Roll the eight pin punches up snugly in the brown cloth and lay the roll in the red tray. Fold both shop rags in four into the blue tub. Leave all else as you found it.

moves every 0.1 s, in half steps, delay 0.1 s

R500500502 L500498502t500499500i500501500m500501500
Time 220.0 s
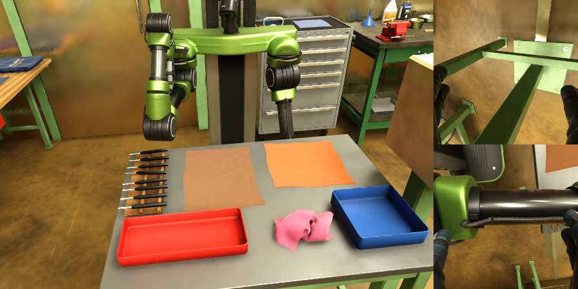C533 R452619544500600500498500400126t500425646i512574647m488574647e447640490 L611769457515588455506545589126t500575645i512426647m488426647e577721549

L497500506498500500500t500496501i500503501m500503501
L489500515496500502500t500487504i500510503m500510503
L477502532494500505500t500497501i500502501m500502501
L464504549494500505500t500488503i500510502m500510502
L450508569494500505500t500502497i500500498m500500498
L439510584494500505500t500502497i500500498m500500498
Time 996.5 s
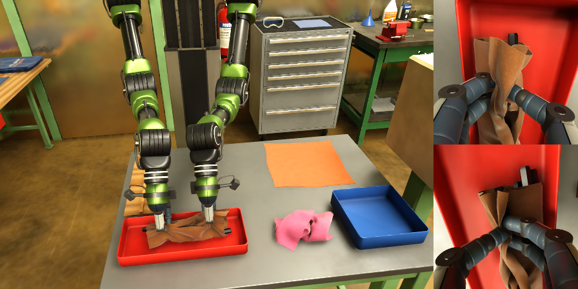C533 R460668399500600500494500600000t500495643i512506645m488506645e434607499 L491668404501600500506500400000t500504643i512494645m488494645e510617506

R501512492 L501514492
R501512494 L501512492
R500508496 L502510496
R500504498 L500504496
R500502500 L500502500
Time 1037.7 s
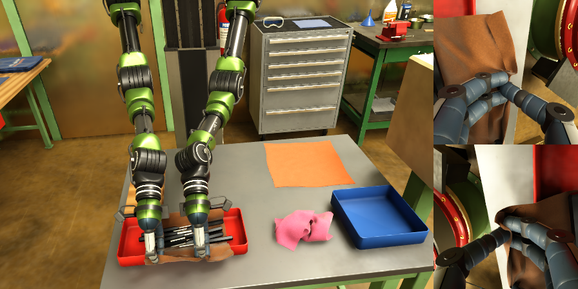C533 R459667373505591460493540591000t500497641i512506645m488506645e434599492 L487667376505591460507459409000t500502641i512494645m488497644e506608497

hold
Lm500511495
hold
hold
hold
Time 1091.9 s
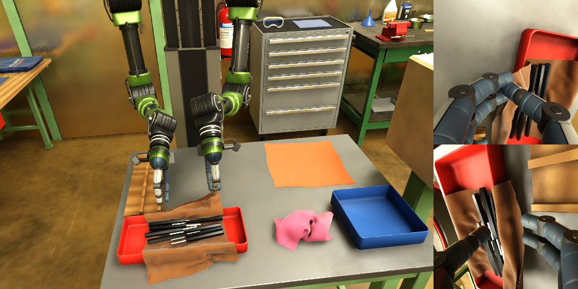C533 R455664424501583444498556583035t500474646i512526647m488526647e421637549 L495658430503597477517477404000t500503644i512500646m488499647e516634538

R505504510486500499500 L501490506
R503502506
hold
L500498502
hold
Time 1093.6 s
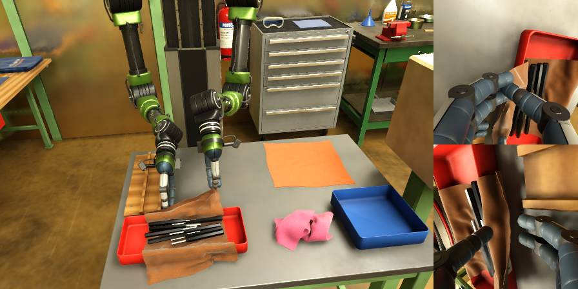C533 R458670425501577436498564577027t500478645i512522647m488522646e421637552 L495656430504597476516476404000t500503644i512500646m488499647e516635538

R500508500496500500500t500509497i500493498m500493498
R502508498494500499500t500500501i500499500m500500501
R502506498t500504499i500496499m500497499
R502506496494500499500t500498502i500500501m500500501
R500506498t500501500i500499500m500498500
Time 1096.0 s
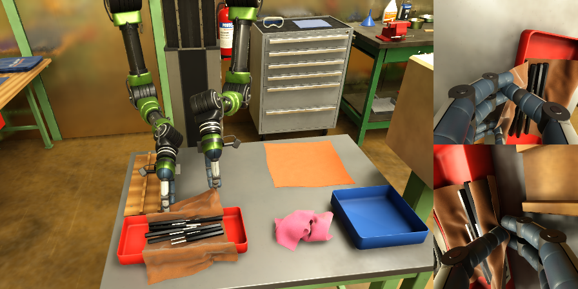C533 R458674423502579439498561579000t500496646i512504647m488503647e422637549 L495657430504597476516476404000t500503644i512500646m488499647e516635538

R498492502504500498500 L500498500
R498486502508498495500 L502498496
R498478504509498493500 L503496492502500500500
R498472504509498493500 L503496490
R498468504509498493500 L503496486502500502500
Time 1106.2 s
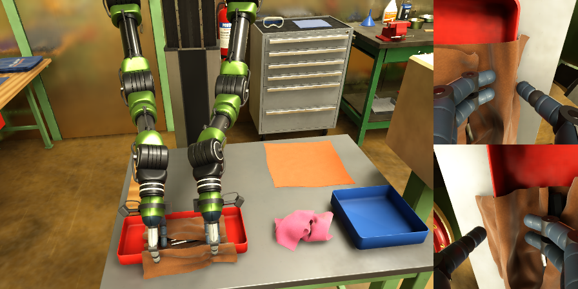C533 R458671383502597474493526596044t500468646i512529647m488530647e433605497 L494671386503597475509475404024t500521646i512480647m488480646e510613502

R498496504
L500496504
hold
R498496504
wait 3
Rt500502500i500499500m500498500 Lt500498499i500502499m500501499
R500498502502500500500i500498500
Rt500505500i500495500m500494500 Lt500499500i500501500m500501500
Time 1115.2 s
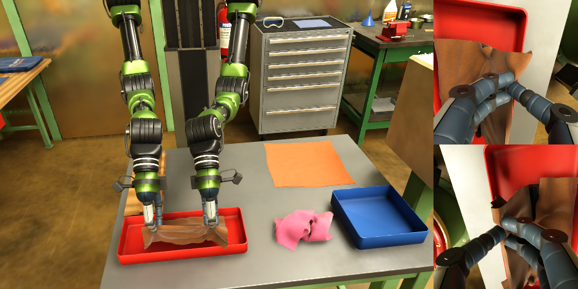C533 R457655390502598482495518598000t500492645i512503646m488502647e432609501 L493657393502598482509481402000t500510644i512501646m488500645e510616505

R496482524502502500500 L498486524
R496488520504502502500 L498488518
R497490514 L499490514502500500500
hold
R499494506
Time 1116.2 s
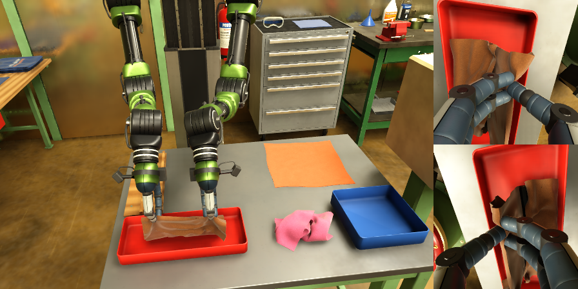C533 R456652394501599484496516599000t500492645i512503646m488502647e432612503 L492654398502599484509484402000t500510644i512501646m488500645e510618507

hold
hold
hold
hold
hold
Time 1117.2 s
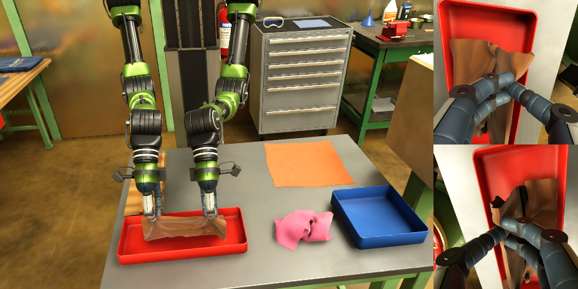C533 R456652394501599484496516599000t500492645i512503646m488502647e432612503 L492654398502599484509484402000t500510644i512501646m488500645e510618507

hold
hold
hold
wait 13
R499496506 L499496506502498500500
R499492510 L499494510
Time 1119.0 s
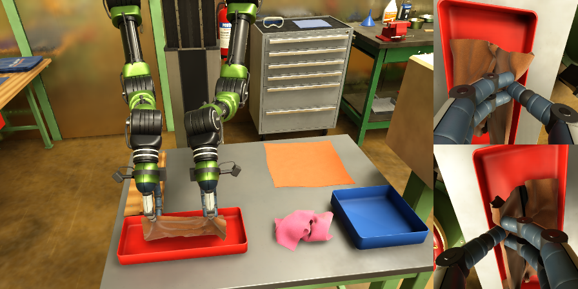C533 R456652394501599484496516599000t500492645i512503646m488502647e432612503 L492654398502599484509484402000t500510644i512501646m488500645e510618507

R497490516502502500500 L498490518
R498486520 L498486522502500500500
R496486524 L496486526
R496484526502502500500 L496486526502500502500
R496486524504502500500 L496488526502500502500
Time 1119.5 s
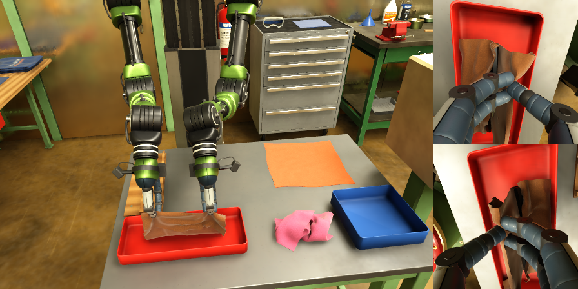C533 R456650397501599485497515599000t500492645i512503646m488502647e431614505 L492653401502599485510485402000t500510644i512501646m488500645e510619508

R496488524 L496488524
R496490524504502500500 L496490524504500500500
R496490526 L498492524
R498488524502502500500 L498492524504500500500
R498490522502502500500 L498492522
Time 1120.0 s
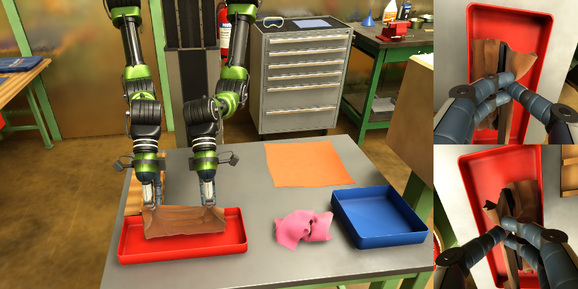C533 R455649402501599488498512599000t500492645i512503646m488502647e431616507 L491651405502599487510487401000t500510644i512501646m488500645e510621511

R497492516504502500500 L498494518504500500500
R497494514 L497494512
L499496508
hold
L500498504
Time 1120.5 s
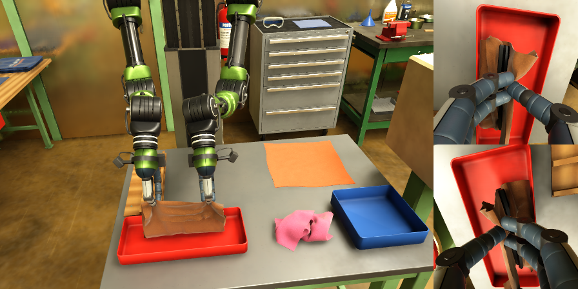C533 R455648404501599489499511599000t500492645i512503646m488502647e431617508 L491650408502599489510489401000t500510644i512501646m488500645e510621512

hold
hold
hold
hold
hold
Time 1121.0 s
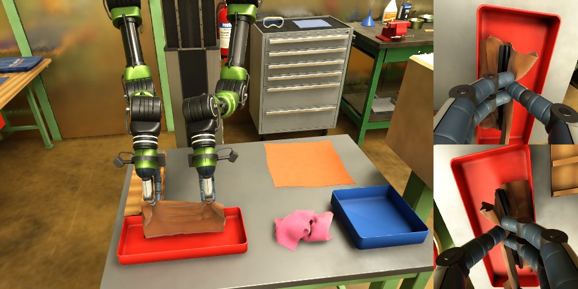C533 R455648405501599490499510599000t500492645i512503646m488502647e431617509 L491650408502599489510489401000t500510644i512501646m488500645e510622512

hold
hold
hold
hold
hold
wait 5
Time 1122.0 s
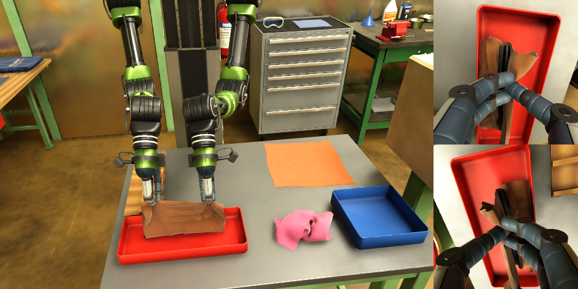C533 R455648405501599490499510599000t500492645i512503646m488502647e431617509 L491650408502599489510489401000t500510644i512501646m488500645e510622512

hold
hold
hold
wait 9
R499498506 L501498506
R499498510500502500500 L499500510502500502500
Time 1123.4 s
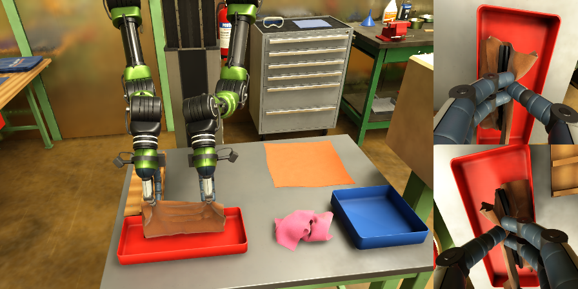C533 R455648405501599490499510599000t500492645i512503646m488502647e431617509 L491650408502599489510489401000t500510644i512501646m488500645e510622512

R498500518502502500500 L497502516
R496502524 L498502522
R495504531 L496504528
R495504535502502500500 L497504532
R495506537 L495506535502500500500
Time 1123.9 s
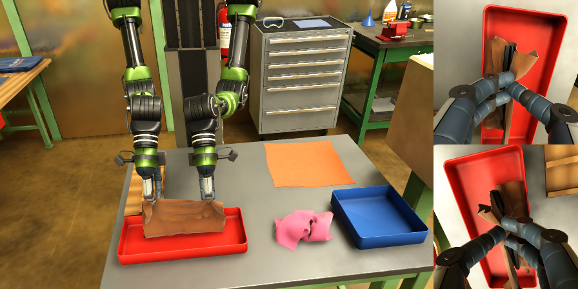C533 R454648407501600490500510600000t500492645i512503646m488502647e430618511 L491651411501600490510490401000t500510644i512501646m488500645e510623514

R495508535 L497506532
R497510532 L497508530
R497512530502502500500 L496508528502500500500
R497514530 L496512528
R495516533 L496514528502500500500
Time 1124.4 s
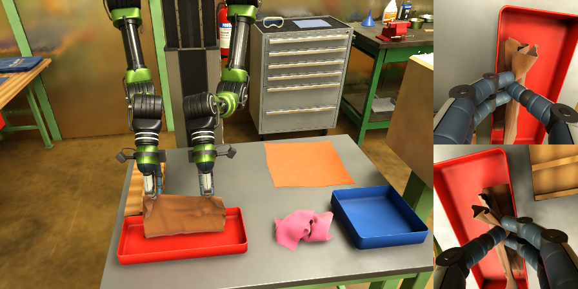C533 R454650414501600491501509600000t500492645i512503646m488502647e429622516 L490653417501600491510491401000t500510644i512501646m488500645e511626519

R495518531502502502500 L496516526
R495520531 L496520526502500500500
R496522528 L498520524
R496522526502502500500 L498520524502500500500
R496524524 L498522522
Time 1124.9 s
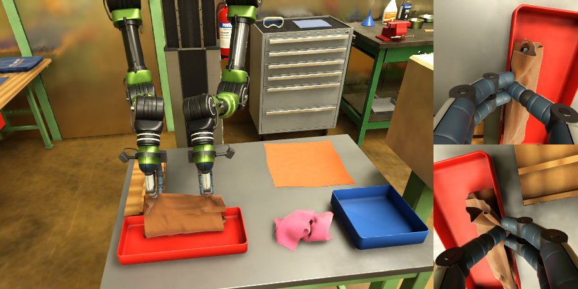C533 R453654419501600492502508600000t500492645i512503646m488502647e428625520 L489656421501600492510492401000t500510644i512501646m488500645e511628523

R496526522 L498524520502500500500
R496530522502500500500 L498526520
R496534522 L498528520
R498534520 L498530518502500500500
R498532518502500500500 L497528516
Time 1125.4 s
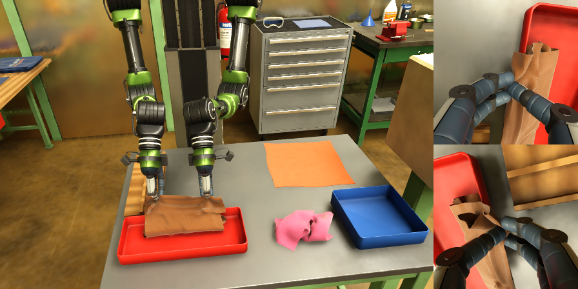C533 R452660423501600493503507600000t500492645i512503646m488502647e427628525 L489662425501600493510493401000t500510644i512501646m488500645e512630526

R497526516 L499522512
R499518512 L499516510502500502500
hold
hold
L500500504500500500500
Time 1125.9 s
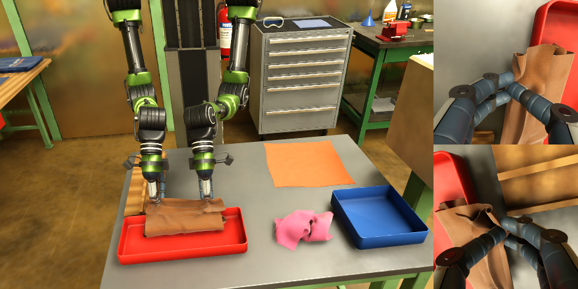C533 R452665426501600494503506600000t500492645i512503646m488502647e427629527 L488666427501600495510495401000t500510644i512501646m488500645e513631528

hold
hold
R498498502
hold
hold
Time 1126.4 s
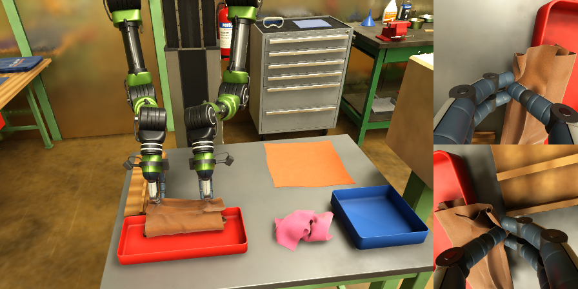C533 R452666426501600494503506600000t500492645i512503646m488502647e426629528 L488666428501600495510495401000t500510644i512501646m488500645e513631529

hold
hold
hold
hold
hold
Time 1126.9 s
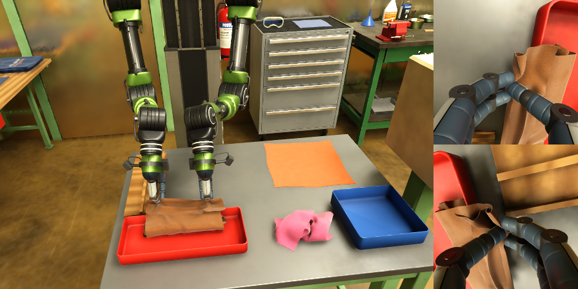C533 R452666426501600494503506600000t500492645i512503646m488502647e426629528 L488666428501600495510495401000t500510644i512501646m488500645e513631529

hold
hold
hold
hold
hold
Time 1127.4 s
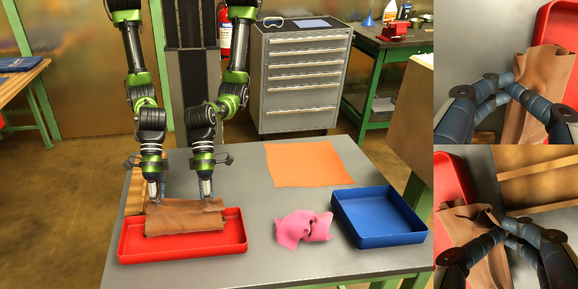C533 R452666426501600494503506600000t500492645i512503646m488502647e426629528 L488666428501600495510495401000t500510644i512501646m488500645e513631529

hold
hold
hold
hold
hold
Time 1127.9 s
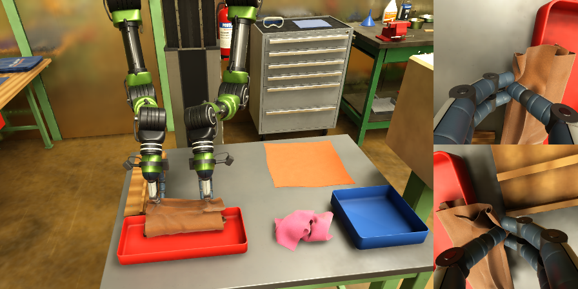C533 R452666426501600494503506600000t500492645i512503646m488502647e426629528 L488666428501600495510495401000t500510644i512501646m488500645e513631529

R500502504 L500502502498500500500
R500506504496500500500 L500506502496500498500
R500514504 L500512502494500499500
R498518504494500501500 L500516502494500499500
R498518502494500499500 L500516502494500499500
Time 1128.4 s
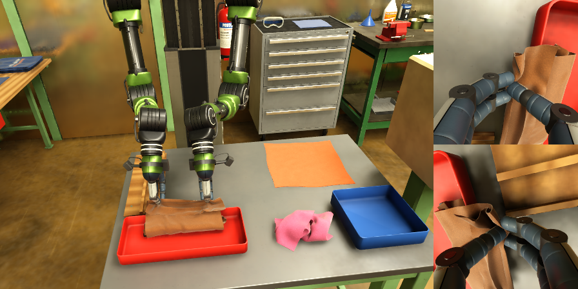C533 R452667426501600493503507600000t500492645i512503646m488502647e426630528 L488667427501600493510493401000t500510644i512501646m488500645e513631529

R500514502494500499500 L500514502494500499500
R500508502
Rm500481490 L500506502
R500502502498500500500t500515492i500489494m500488493 Lt500486494i500510494m500508496
R500500500t500505497i500499498m500499497 L500500500t500495498i500497498m500497499
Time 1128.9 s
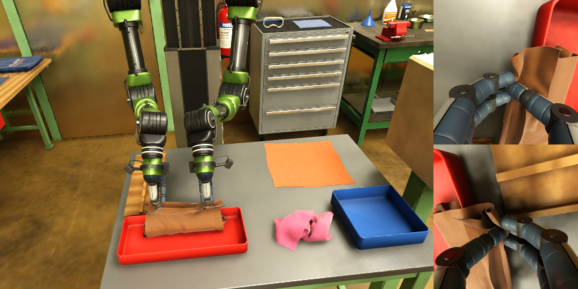C533 R452670426501600490503510599000t500492645i512503646m488502647e426631530 L488670427502599490510490401000t500510644i512501646m488500645e513632531

R500498498t500493501i500511501m500511500 Lt500505501i500486500m500487501
R500496498t500496501i500507501m500508500 L500494498t500504502i500488501m500489502
R500492496502500500500t500489501i500513501m500514500 L500492498502500502500t500510503i500485501m500486502
R501488494504500502500t500495500i500506500m500507500 L502488496504500502500t500506501i500492501m500493501
R501482492508500501500t500494500i500507500m500507500 L502482496506500501500t500505500i500494500m500494500
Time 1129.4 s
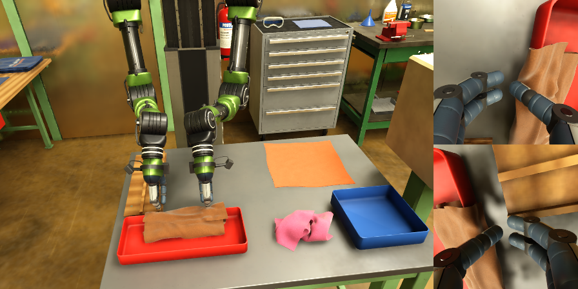C533 R452669426501599490503510599008t500487645i512512646m488512646e426630530 L488670427502599490510490401009t500514645i512487646m488488647e513632531

R501478490508500501500t500496500i500504500 L501480494508500501500t500503500
R501480492508500501500t500496500i500504500m500504500 L501478494508500501500t500503500i500497500m500496500
R501482494508500501500 L500482496508500501500
L500488500
hold
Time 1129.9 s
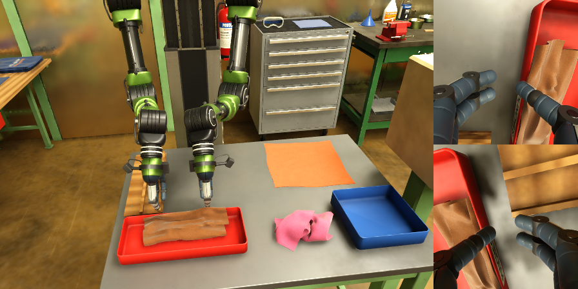C533 R452666424500600495503505600023t500479645i512519646m488520646e427628525 L489667426501600495510495401023t500520646i512481647m488481647e512630527

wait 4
R500500500
L500500500
hold
hold
hold
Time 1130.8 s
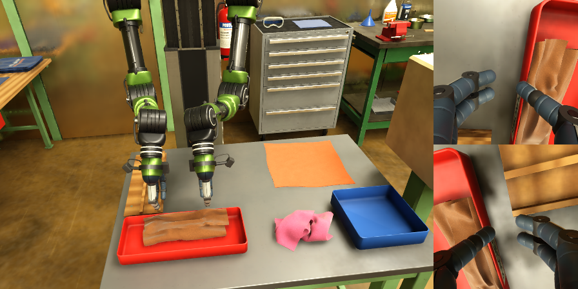C533 R452666423500600497503503600024t500479645i512520646m488520646e427627524 L489666425500600496510496401024t500521646i512480647m488480647e512630526

R499496494t500499500i500501500m500501500 L499496494502500500500t500501500i500499500m500499500
R500494482502500500500t500498500i500502500m500502500 L499494484502498500500t500502500i500498500
R499492466504500500500i500502500 L497490468504498500500m500499500
R500490454t500498500i500503500m500502500 L494488458t500502500i500498500m500498500
R499490448504500500500t500498500i500502500 L494488450504498502500
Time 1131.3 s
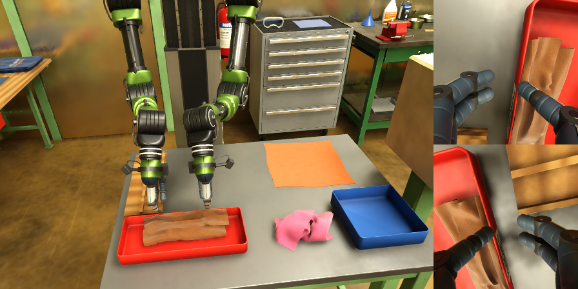C533 R452665420500600498503502600027t500477645i512522646m488522646e428626521 L488665422501600498511498401027t500522646i512479647m488479647e512628523

R499490448504500500500 L496490450504498502500
R500494450508500501500 L498494454506498501500
R500498454510500501500 L499500460508500501500
R500504458512500501500 L499506462508500501500
R501508460514500499500i500499500 L499508464508500501500
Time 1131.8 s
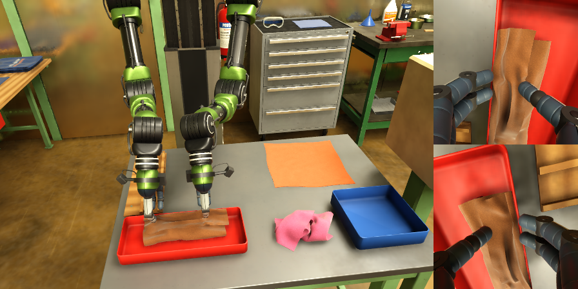C533 R452664409500600503503497600030t500475645i512523646m488523646e430618510 L488664413500600502511502401029t500524646i512478647m488477647e509622513

R501510468514500499500i500499500 L500508472508500501500
R502506476514500499500i500499500 L500506480508500501500
R501504488510500499500i500501500 L501504490
Ri500501500 L500500496504500500500
hold
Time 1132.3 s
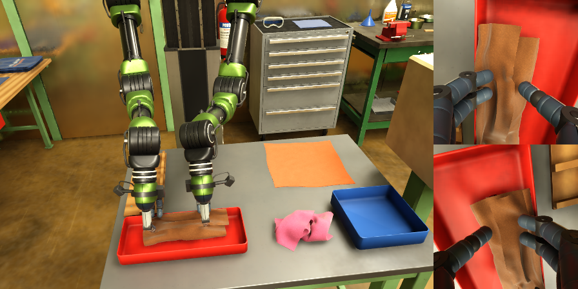C533 R453666404500599513503487599030t500475645i512523646m488523646e432608499 L488666408499600508511508401029t500524646i512477647m488477647e508616505

R500496502
hold
hold
R502502502496500500500t500502500i500498500m500499500 L502502500498500500500t500499500i500501500m500501500
R506506501494498501500t500507498i500495499m500495499 L504508500496500500500
R512514501492496501500t500503499i500497499m500498499 L506514499t500495499i500504499m500504499
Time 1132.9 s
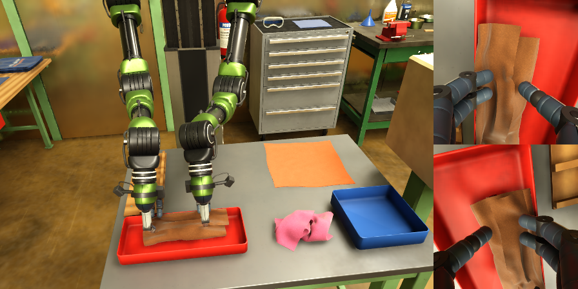C533 R453666404500599513503487599030t500476645i512523646m488523646e432607498 L487666407499600508511508401029t500523646i512478647m488477647e508615504

R514518501490496501500t500509497i500493498m500493498 L508518499496500500500t500497500i500503500m500503500
R514520501490496501500t500500501i500499500m500499500 L508520499496500500500t500494498i500505499m500505499
R512520501490496499500t500504499i500496499m500496499 L508520499496500500500t500500501i500500501m500501500
R508518501t500495502i500503501m500503501 L504518502i500500501
R504514502498498500500 L502516502t500502501i500499500
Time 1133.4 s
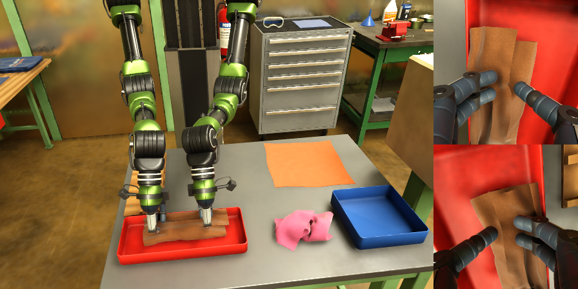C533 R455670403499600507500493600018t500482644i512517645m488518645e432609501 L489670407499600506511506401019t500518645i512482646m488482646e509616505

R502512502t500496502m500503502 L500514502502500500500
R500510500502500500500m500501501 L500512500
R500508500502500500500 L500508500504500500500
hold
R498502502502500500500
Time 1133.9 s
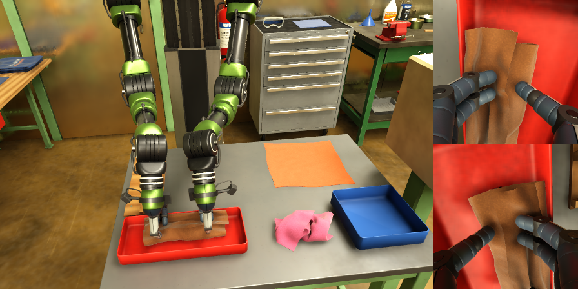C533 R456673403500600506499494600025t500478646i512520646m488520647e433609500 L489673406499600506511507401022t500520646i512481646m488481646e509616505

hold
hold
hold
Rt500502500i500498501m500498500 L500504502
R500500502502500500500t500508497i500496499m500495498 L500504502502500500500t500493498i500505499m500505499
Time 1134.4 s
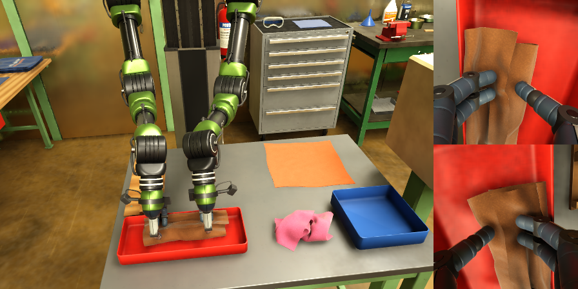C533 R456673403500600507499493600025t500478646i512520646m488520647e433608500 L489673406499600507511507401021t500519645i512481646m488481646e509615504

R500500500t500515495i500490497m500489497 Lt500486495i500510497m500510497
R500500498t500516494i500489496m500488496 L502504500504500500500t500482492i500514495m500515495
R500498496502500500500t500512495i500491497m500490497 L502498496t500486494i500512496m500513496
R500496496502500500500t500508497i500493498m500492498 L502498496i500509498m500510497
R500498496t500506499i500494499m500494499 L502500498502500500500t500494498i500506498
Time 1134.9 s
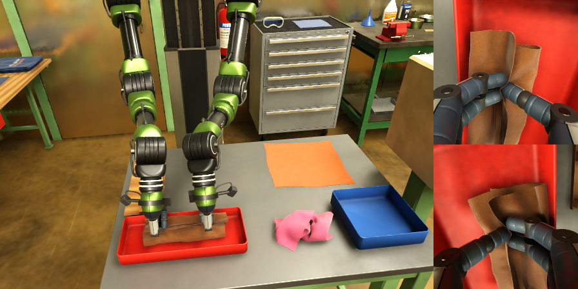C533 R456673402500600509499491600000t500496640i512508643m488508643e433607499 L489673406499600509511509401000t500504640i512493643m488490644e509614503

R499498494502500500500t500506498i500494498m500493498 L502500496t500493498i500506498m500509497
R499498494502500500500t500507497i500493498m500492497 L502500496502500500500t500492497i500507498m500509497
R499498494502500500500t500508497i500492498 L501500494
R500498496m500492497 L502502496t500492497i500508497m500510497
R500498496m500491497 L502502496
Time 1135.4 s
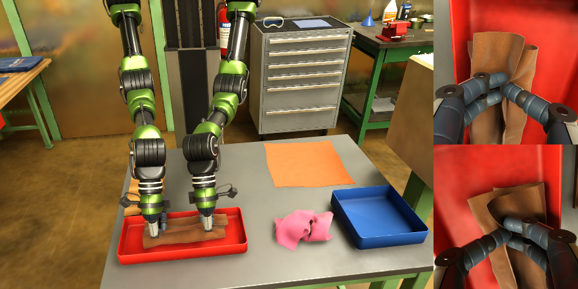C533 R456673401500599510499490599000t500496641i512506644m488507644e433604496 L489673405499599510511510401000t500504641i512493644m488491644e509613501

R500498496498500500500t500509496i500492497 L502502498498498500500t500491496i500508496m500510496
Rm500490496 L502500498i500509497m500510496
Rt500510495i500491496
R500498502498500500500m500490496 L502502502498500500500
L500502502t500490495i500509496m500510496
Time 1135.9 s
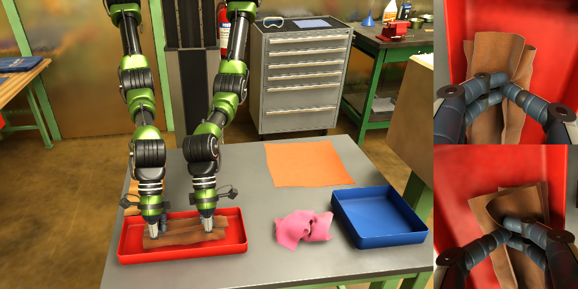C533 R456673400500600510499490600000t500497641i512506644m488507644e434602495 L489673404499600509512509401000t500504641i512494645m488492645e509612500

hold
hold
R498498502m500490496
hold
hold
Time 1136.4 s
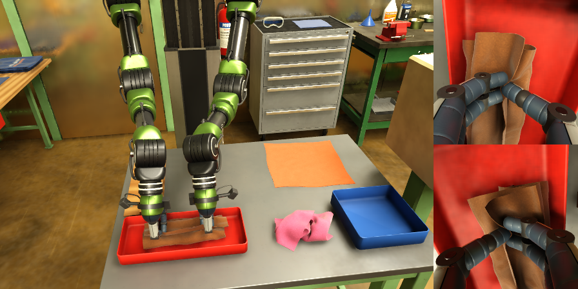C533 R456673400500600509499491600000t500497641i512506644m488506645e434603495 L489673404499600509512509401000t500504641i512494645m488492645e509612501

hold
hold
hold
R498498504
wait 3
R498492502496500500500t500512494i500490495m500488495 L502494504496500498500t500488494i500511495m500512495
R498484502494500501500t500514493i500488495m500487494 L502486504492502499500t500487493i500512494m500513494
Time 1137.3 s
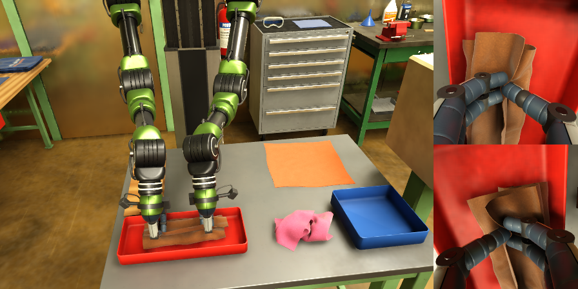C533 R456673400500600509499491600000t500497641i512506644m488506645e433603495 L489673404499600509512509401000t500504641i512494645m488492645e509612501

R498470502490500501500 L502474504490502499500m500513494
R498460504490500501500t500514492i500488494 L500460502490502499500t500486493m500513494
R498452504488500501500i500488494m500486494 L500450500490502499500
R498450502490500499500 L500450500490502499500
R498450498490500499500 L502450498490502499500i500512494m500514494
